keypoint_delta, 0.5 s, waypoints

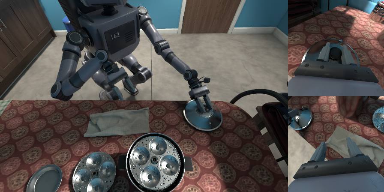R -101 532 465, 48 74 -47, -71 1 -70, 66. L 319 642 439, 33 42 -85, -93 -1 -37, 38. Camera 1211, -2 77 64, 100 3 0

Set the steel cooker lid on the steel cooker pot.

R500500500 L477479503519500510449499478
